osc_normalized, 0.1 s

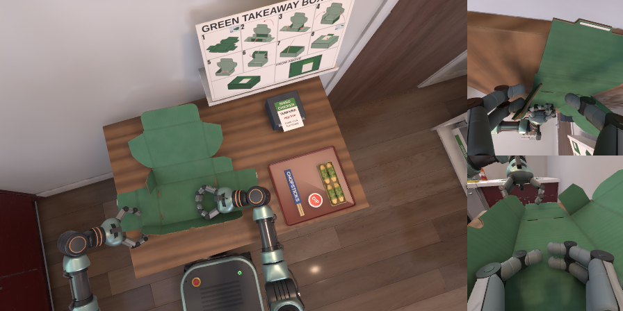R 509 -23 17, 12 93 -35, 99 -12 2, 6, tips 0 -12 130, 12 11 130, -12 12 131. L 473 175 32, 10 -70 -71, 99 14 0, 58, tips 0 38 136, 12 -36 137, -12 -37 137. Base. Camera 418 -143 1147, 21 -4 -98, -20 -98 0

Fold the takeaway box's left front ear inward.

[0.000, 0.000, 0.000, 0.000, 0.000, 0.000, 0.77, 0.000, 0.000, 0.000, 0.000, 0.000, 0.000, 0.000, -0.003, 0.006, 0.063, -0.046, 0.019, -0.002, -0.005, 0.000, 0.08, 0.000, 0.000, 0.000, 0.000, 0.000, 0.000, 0.000, 0.000, 0.000, 0.000, 0.000, 0.000]
